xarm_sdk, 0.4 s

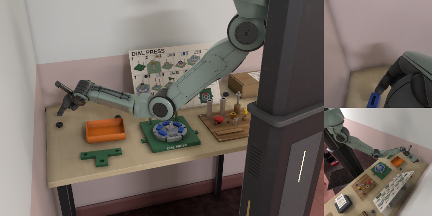R 769 423 827, 40 51 -76, 78 -62 0, 14, tips 20 34 148, 20 81 150, 8 53 80, -13 48 72. Base. Camera -680 768 1588, 76 -45 -47, -52 -85 -1
arm.set_servo_cartesian([768.8, 423.2, 827.3, -180.0, -40.2, 51.5])
arm.set_gripper_position(104)
arm.move_thumb(19.7, 33.8, 148.3)
arm.move_index(20.4, 81.4, 149.7)
arm.move_middle(7.9, 52.5, 80.5)
arm.move_ring(-13.2, 48.4, 72.2)
base.move(0.0, 0.0, 0.0)

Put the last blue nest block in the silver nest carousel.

arm.set_servo_cartesian([742.6, 393.6, 831.9, -179.9, -40.2, 45.5])
arm.set_gripper_position(0)
arm.move_thumb(21.3, 47.7, 144.7)
arm.move_index(22.2, 67.8, 146.6)
arm.move_middle(8.0, 53.0, 76.5)
arm.move_ring(-13.2, 49.7, 68.7)
base.move(-0.1, 0.0, 0.0)
